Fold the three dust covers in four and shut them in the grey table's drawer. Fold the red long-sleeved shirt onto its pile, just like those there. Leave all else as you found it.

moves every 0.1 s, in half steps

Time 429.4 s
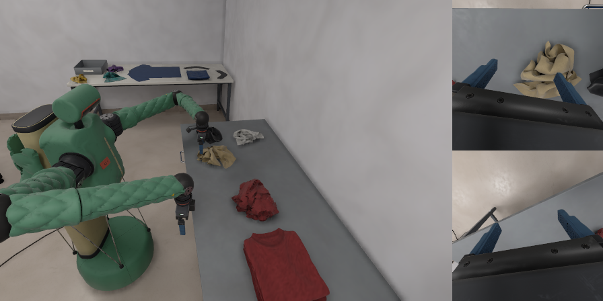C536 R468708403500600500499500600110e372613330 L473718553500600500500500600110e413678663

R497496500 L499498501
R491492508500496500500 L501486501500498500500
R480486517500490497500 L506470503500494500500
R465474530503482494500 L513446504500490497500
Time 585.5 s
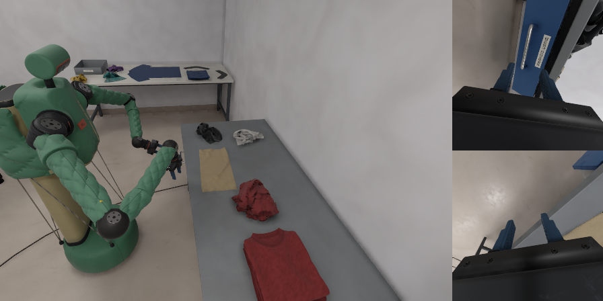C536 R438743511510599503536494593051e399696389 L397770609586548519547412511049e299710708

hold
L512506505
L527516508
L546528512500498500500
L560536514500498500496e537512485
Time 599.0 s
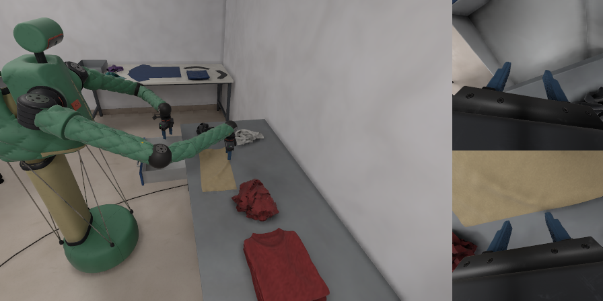C536 R517732553500600500484500599065e429665460 L408730601500600500540500592063e326681699

R500516497 L585500447501480499500
R499516499 L586500446501478499500
R496514499 L583500446501478499500e583520434
R496514499 L582500447500478500500
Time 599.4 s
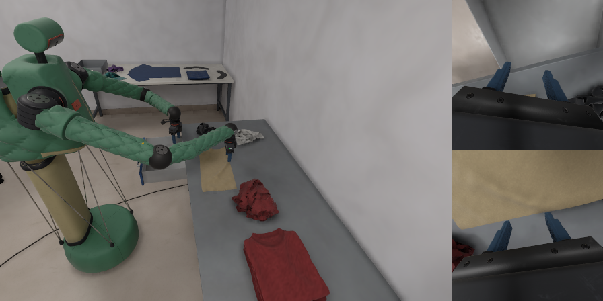C536 R517736553500600500484500599065e428667461 L426731590500600500525500597063e342686687

R496514499 L584500449500480500500
R497516497 L585502447501480499500
R499516499 L582506444500480497500
R499514499 L578508443500480497500
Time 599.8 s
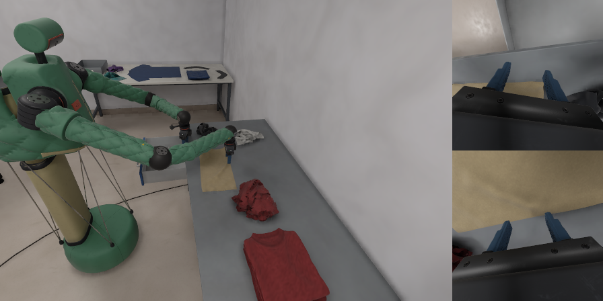C536 R517740553500600500484500599065e428669462 L443733580500600500511500599063e356689673

R497514500 L570516439501482499500
R497514497 L567522434501484499500
R499514499 L564528431499486499500e558512415
R499514499 L563530433499486499500e553508416
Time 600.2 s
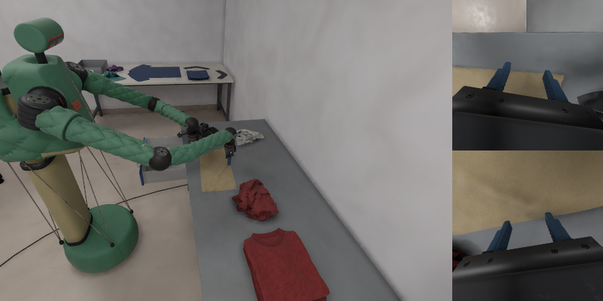C536 R517743553500600500484500599065e427670463 L456737568500600500501500600063e367692658

R497516500 L563532430500486497500
R496516499 L560532430501486499500
R497516500 L561532429501486499500
R499514499 L559530434500486497500
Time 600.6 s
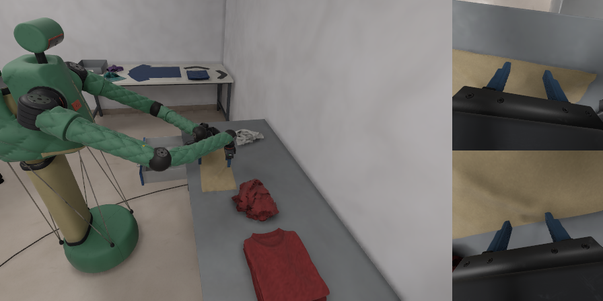C536 R517747553500600500484500599065e427672464 L470745552499600501489499599063e377694640

R497510500 L548524446500488497500
R497508500 L535518461499492499500
R497514503 L519522479
R497524503 L505528494
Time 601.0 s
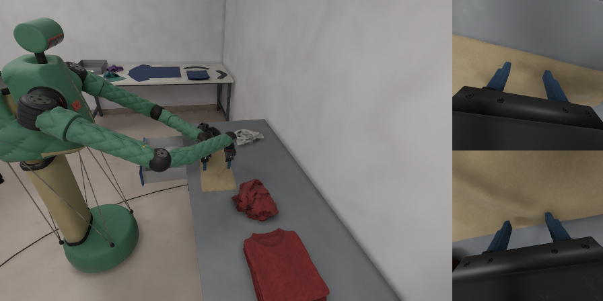C536 R517751553500600500484500599065e426674465 L477751545500600500484500599063e381694629

R496526504 L497528503
R496520502 L497520503
R497510500 L499510501
hold
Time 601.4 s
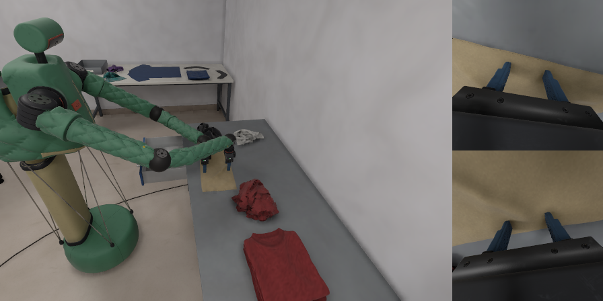C536 R517754553500600500484500599065e425675467 L477754545500600500484500599063e380696628

R499502499500500500497
hold
hold
hold
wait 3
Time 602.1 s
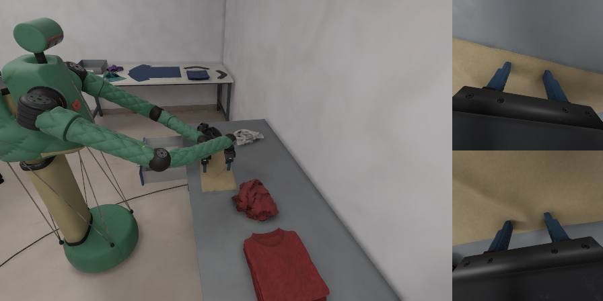C536 R517754553500600500484500599062e425675467 L477754545500600500484500599063e381696627

R497502500500500500503
L497498503
hold
R496502499501500499497
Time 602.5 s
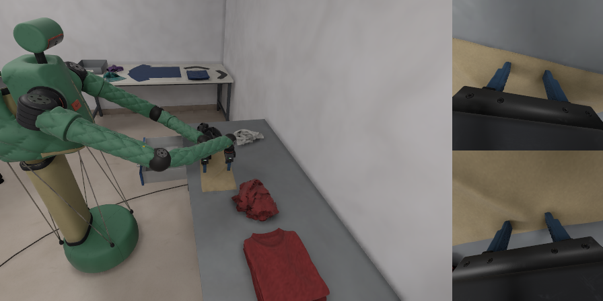C536 R517754553500600500484500599065e425675467 L477754545500600500484500599063e380696628

hold
R497502500500500500500
R497502500
hold
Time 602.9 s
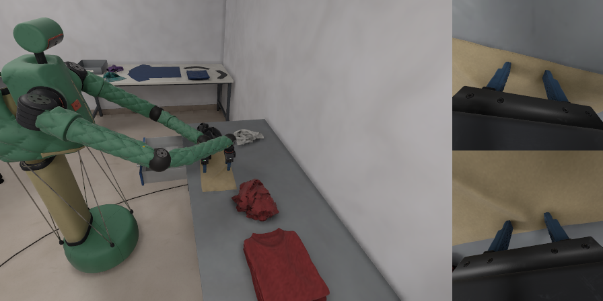C536 R517754553500600500484500599062e425675467 L477755545500600500484500599063e380696628

hold
R497502500500500500494 L496498502501500499493
hold
L499498501500500500500
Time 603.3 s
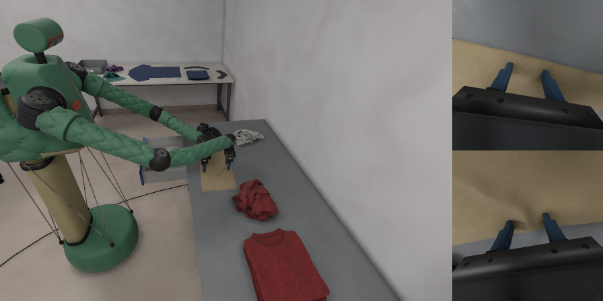C536 R517754553500600500484500599056e425675467 L477754545501600500484500599056e380696628

L499498501
Le508494491
hold
R497502500500500500491 L499498501500500500492
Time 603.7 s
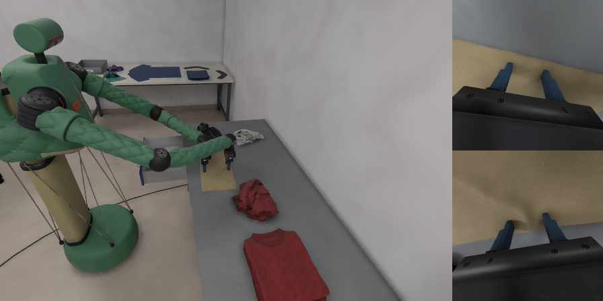C536 R517754553500600500484500599056e425675467 L477755545500600500484500599048e381696628

hold
hold
hold
R496502499500500500492 L499498501500500500492
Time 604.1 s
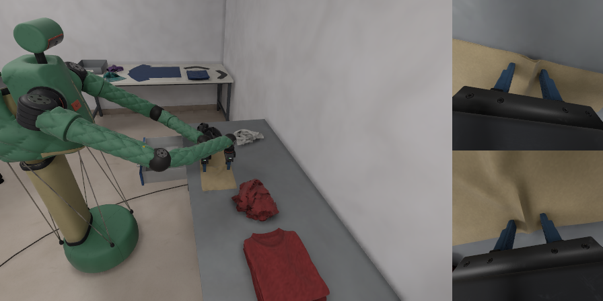C536 R517754553500600500484500599040e425675467 L477755545500600500484500599040e381696628

hold
hold
hold
R497502500500500500492 L496498502501500499492
Re500498530
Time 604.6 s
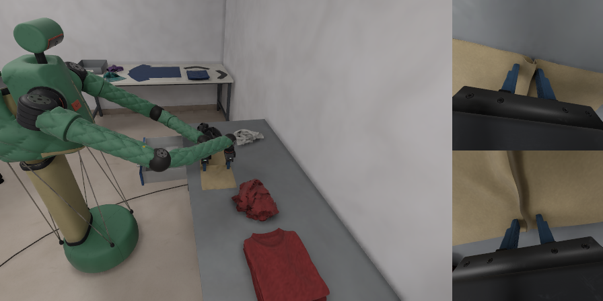C536 R517754553500600500484500599032e425675467 L477755545500600500484500599032e381696628

hold
L499498501
hold
R496502499500502500490 L499498501499500499492
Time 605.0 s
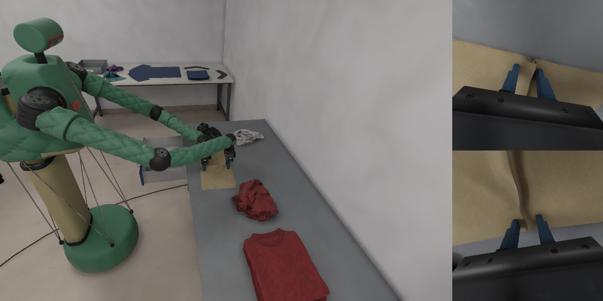C536 R517754553500600500483500599032e426675467 L477754545500600501484499599032e381695628

R496502499500502500490
R496502499500500500500 L497498500500500500500
hold
R497502500500500500493 L497498500500500500491
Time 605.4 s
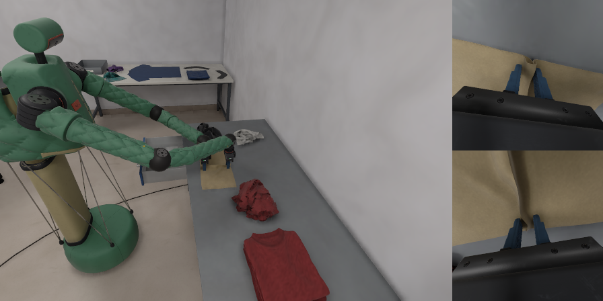C536 R517754553500600500484500599023e426675467 L477755545501600500484500599024e381696628

hold
hold
hold
R496502499500500500492 L497498503500500500493
hold
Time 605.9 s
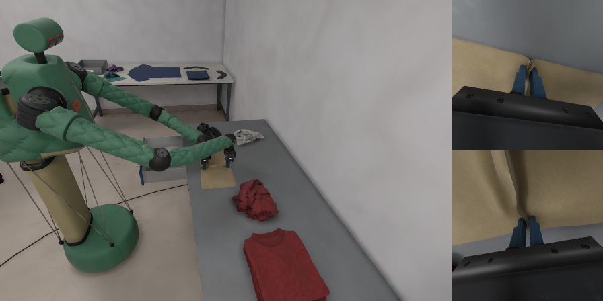C536 R517754553500600500484500599009e426675467 L477754545501600500484500599008e381696628

hold
hold
R496502499500500500495 L497498500500500500495
hold
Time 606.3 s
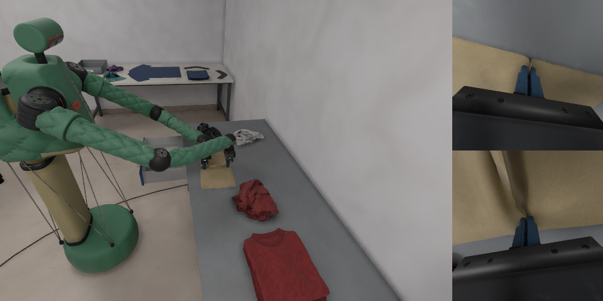C536 R517754553500600500484500599003e426675467 L477754545501600500484500599003e381696628

hold
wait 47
R497498500 L499494501
R497490500 L499488501
R497480500 L499478501
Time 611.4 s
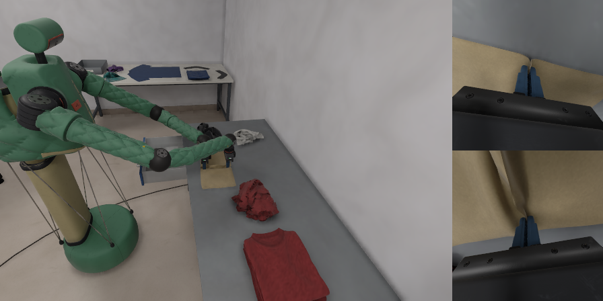C536 R517754553500600500484500599002e426675466 L477753545501600500484500599003e381695628

R497466500 L497466500
R497460500 L496458502
R497458500 L496458502
R496462502 L496464502
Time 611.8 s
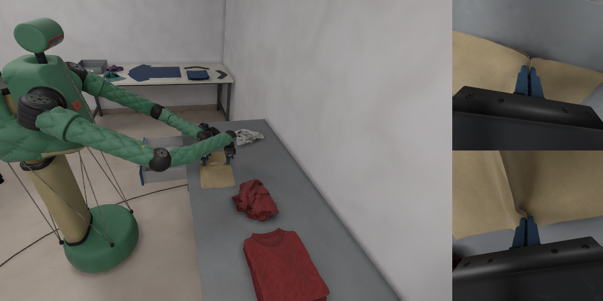C536 R517747553500600500484500599002e426673464 L477746545501600500484500599003e382693630

R499468501 L497472500
R499480501 L497480500
hold
hold
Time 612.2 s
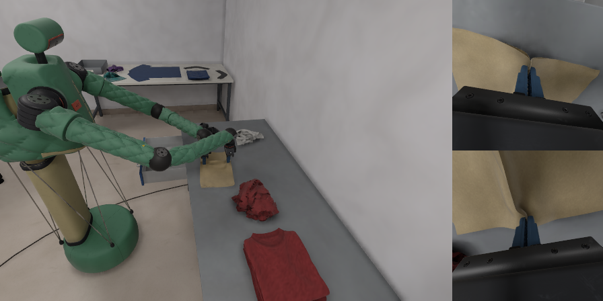C536 R517744553500600500484500599002e427671463 L477743545501600500484500599003e382692630

hold
hold
hold
R495496503
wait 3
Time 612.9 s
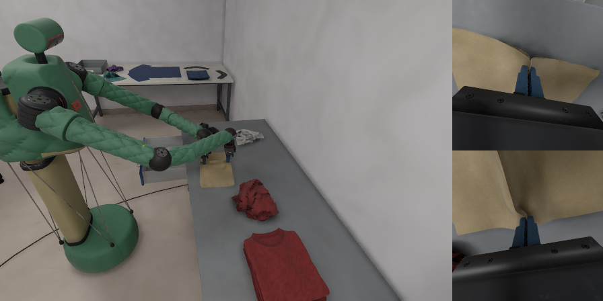C536 R517744553500600500484500599002e427671463 L477743545501600500484500599003e382692630

R496476502 L497478500
R494454500e509480516 L496456502
R494428500e512468508 L493430502
R493412502 L493412502e520466502
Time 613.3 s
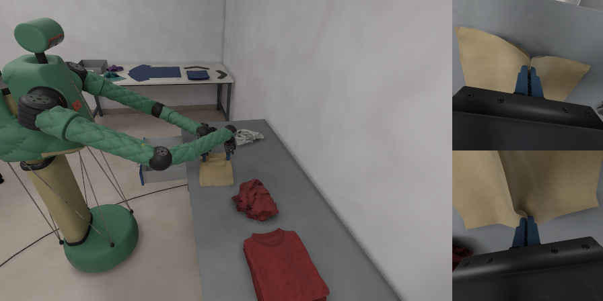C536 R516737553500600500484500599002e428667461 L476736545501600500484500599003e383690631

R493400505 L492400500e523460502
R493400502 L493398502e524460500
R493400502 L493402502e521464497
R492402503 L493404502e523458499
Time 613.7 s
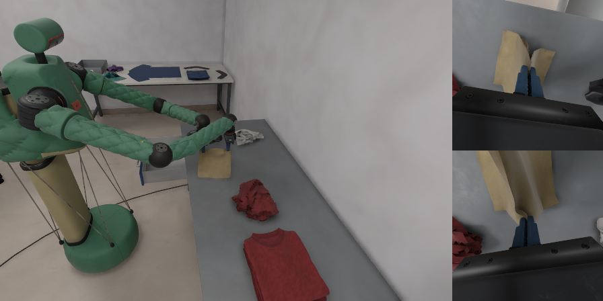C536 R515720553500600500484500599002e430660457 L475719545501600500484500599003e387682634

R490402505 L489404503e528436511
R485410502 L483410504e528416525
R473420506 L474420509e520418534
R461434511 L461434511e512426538
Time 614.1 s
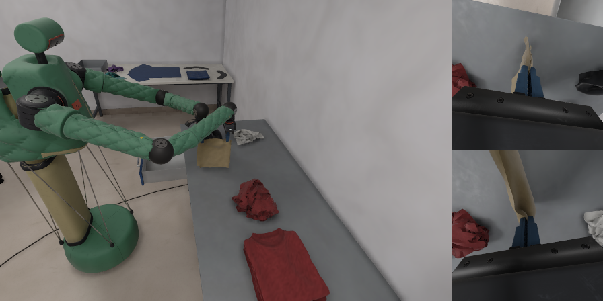C536 R513699554500600501484500599002e432652455 L473699546501600501484500599003e391667640

R444454514 L444454514e500448543
R433466518 L434466516e490466544
R422482521 L422484521e483468552
R415492523 L412492523e476478557
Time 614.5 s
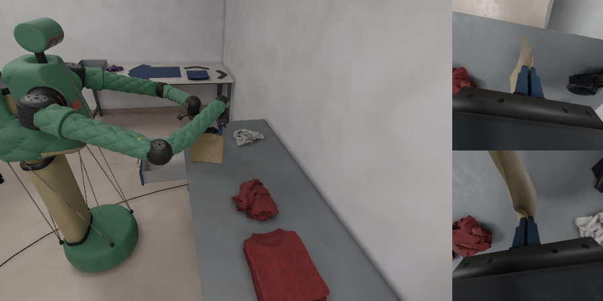C536 R500692557501600500484500599002e432652450 L460692549501600501484500599003e389658652

R408498525 L406498524e470500551
R405502525 L405500522e467516546
R404502524 L406502524e466516544
R406502524 L406502524
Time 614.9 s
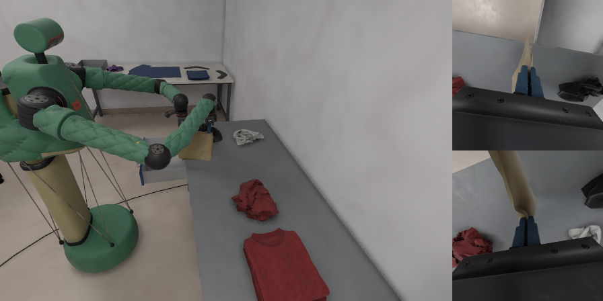C536 R481693562501600500484500599002e430656447 L441692554501600500484500599003e382658663

R408502525 L408504525
R407506526 L408506525e467484549
R411512528 L411512528e466474553
R411518530 L411516530e459490552
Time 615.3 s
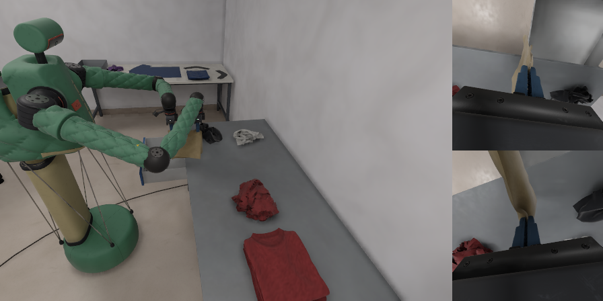C536 R463694567501600500484500599002e429660447 L423694559502600500484500599003e374656674

R414526533 L414526533e452518545
R417530536 L418530534e450522544
R421534537 L421536534e447522544
R420540538 L421538537
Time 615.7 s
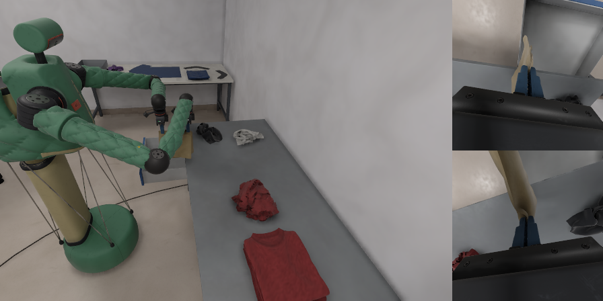C536 R446701574500600500484500599002e428666451 L406701566501600500484500599003e364659683

R421540537 L423538538
R421540537 L421540537
R423538535 L423540535
R427538534 L427538534
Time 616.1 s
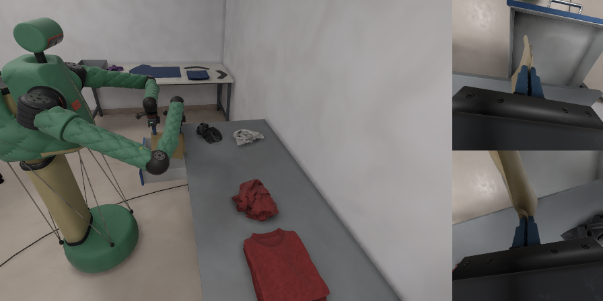C536 R430709583500600500484500599002e426673458 L391709575501600500484500599003e351663693

R438530528e492524533 L439532526
R454522518 L454522518
R476510508 L474510509
R492502500
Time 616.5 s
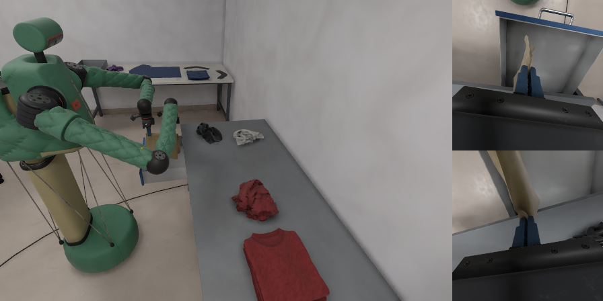C536 R421715587500600500484500599002e424677463 L381715579501600500484500599003e342665698

L500498497
hold
hold
hold
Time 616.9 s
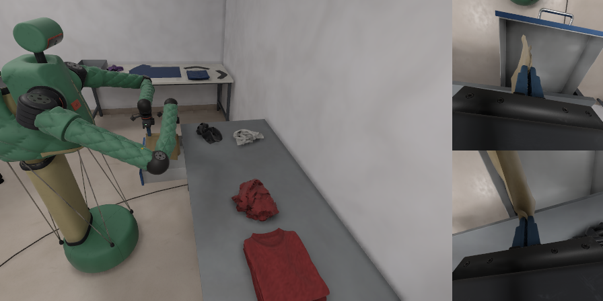C536 R421715587500600500484500599002e424677463 L381715579501600500484500599003e342665698

R498496496
L498498496
hold
hold
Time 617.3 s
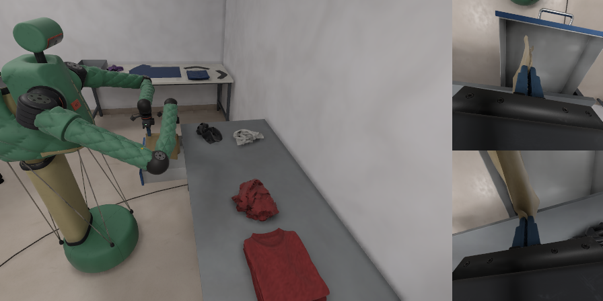C536 R421715587500600500484500599002e424677462 L381715579501600500484500599003e342665698

hold
L497496497
hold
hold
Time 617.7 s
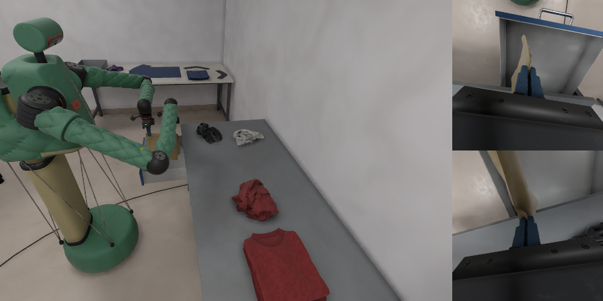C536 R421715587500600500484500599002e424677463 L381715579501600500484500599003e342665698

hold
hold
hold
hold
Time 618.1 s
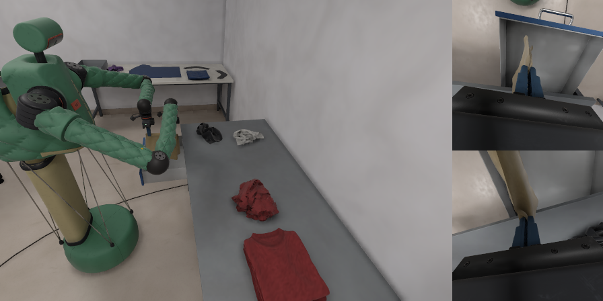C536 R421715587500600500484500599002e424677462 L381715579501600500484500599003e342665698

hold
hold
hold
hold
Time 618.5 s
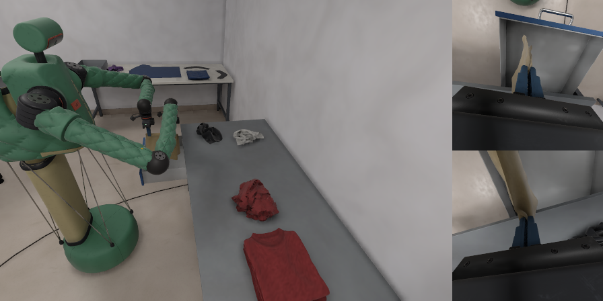C536 R421715587500600500484500599002e424677462 L381715579501600500484500599003e342665698

hold
hold
R499510499 L499510499
R497526503 L497526503
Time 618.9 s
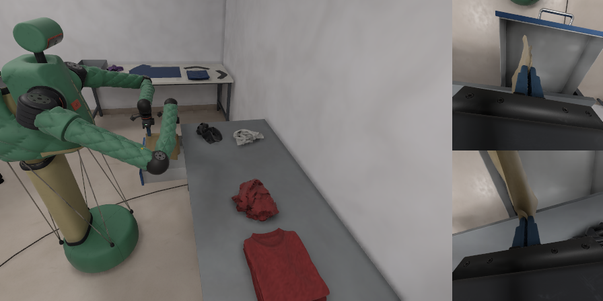C536 R421715587500600500484500599002e424678462 L381715579501600500484500599003e342665698

R497544506 L496544507
R496554510 L495556509e479516505
R495562509 L495562509
R495560509 L498562509
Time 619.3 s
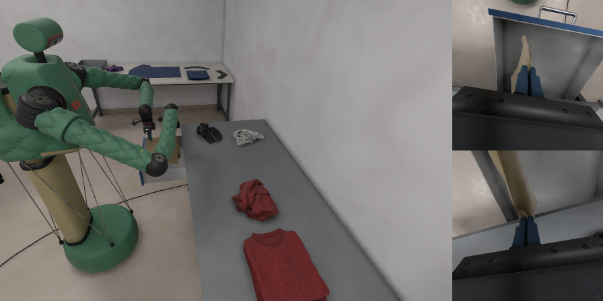C536 R421726589500600500484500599002e422683464 L381726581501600500484500599003e338669699

R495564509 L495564509
R495560512e490522518 L496560510
R494554519 L494554519
R492546527 L490546529
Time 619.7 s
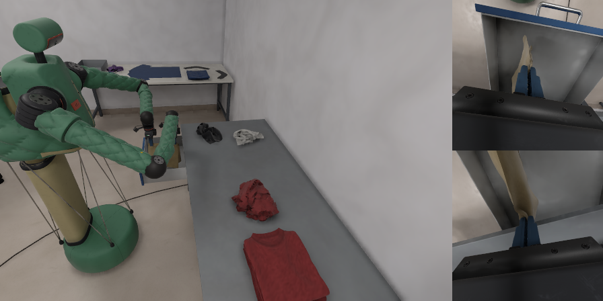C536 R420739592500600500484500599002e419688466 L380739584501600500484500599003e333674700

R488538540 L488538540
R486530552 L487530550e456484528
R486526557 L485528556
R486526557 L486526557
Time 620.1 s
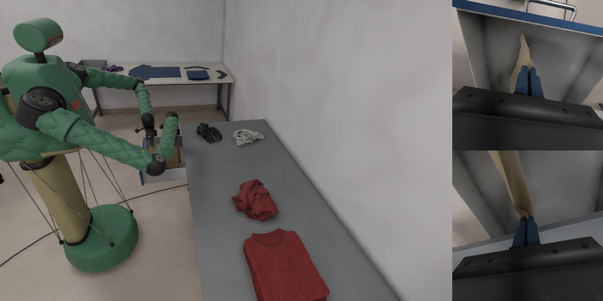C536 R418747602500600500484500599002e417692476 L378747594501600500484500599003e323671705

R486524555 L486526555
R485526553e487508563 L486524555
R485528553 L486528555
R486530552 L486532552
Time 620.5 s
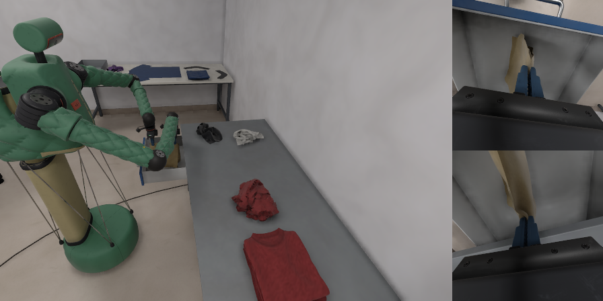C536 R415753614500600500484500599002e415694488 L375753606501600500484500599003e312668710

R486536549 L486538549
R489538549 L487540547
R490540544 L490540544
R487542545 L488542546
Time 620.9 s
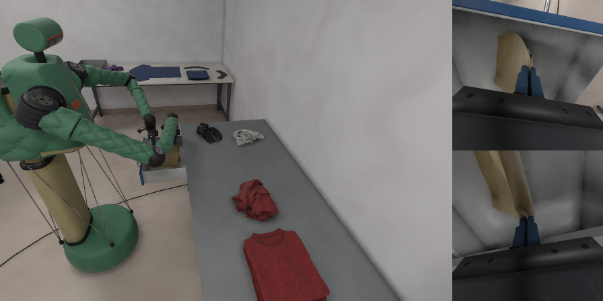C536 R413761624500600500484500599002e410697498 L373761616501600500484500599003e304667713

R486542546e476510559 L487540545e475490510
R488540546 L487542545
R490538544 L490540544
R487540545 L488542546
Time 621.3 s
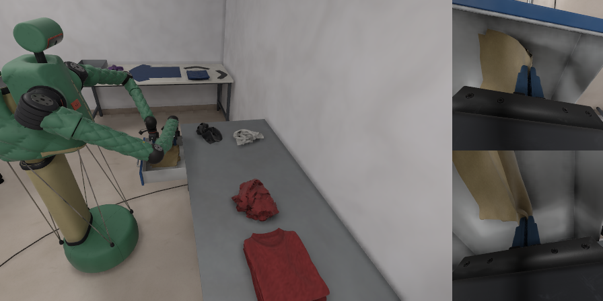C536 R411771634500600500484500599002e406699508 L371771626501600500484500599003e298665715

R487540545 L487542547
R487540545 L487540545
R487542547 L488540546
R488542546 L487542547
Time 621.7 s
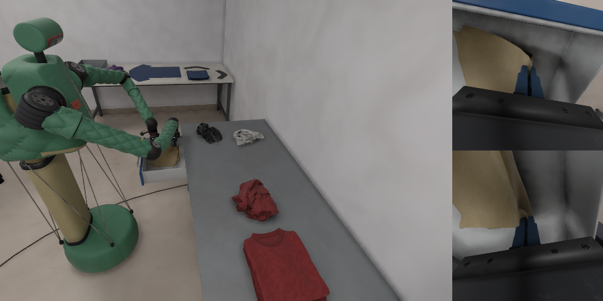C536 R408780644500600500484500599002e399702519 L369780636501600500484500599003e293664716

R488540546e460500572 L488540546
R487536545 L488538546
R488526540 L489528539
R492518527 L492518527
